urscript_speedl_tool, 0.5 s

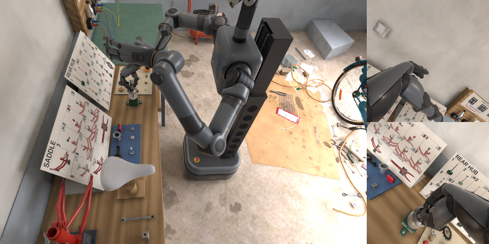R -238 809 862, 5 100 -4, -96 3 -29, 19, tips 17 27 123, 25 62 125, 6 63 125, -14 60 121. L -190 434 697, -44 16 88, 90 8 44, 96, tips 17 13 122, 29 -106 123, 6 -107 125, -18 -107 121. Base. Camera 1754, 5 79 61, 100 -7 0

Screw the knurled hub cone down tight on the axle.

speedl(in_tool([-0.001, 0.000, -0.001, 0.00, 0.00, 0.00]), a=5) # right
rq_move(250) # right
set_thumb([0.006, 0.045, -0.021]) # right
set_index([-0.001, -0.026, -0.011]) # right
set_middle([0.000, -0.016, -0.006]) # right
set_ring([0.000, 0.000, 0.000]) # right
speedl(in_tool([0.000, 0.000, 0.000, 0.00, 0.00, 0.00]), a=5) # left
rq_move(0) # left
set_thumb([0.000, 0.000, 0.000]) # left
set_index([0.000, 0.000, 0.000]) # left
set_middle([0.000, 0.000, 0.000]) # left
set_ring([0.000, 0.000, 0.000]) # left
set_base([0.000, 0.000, 0.000])
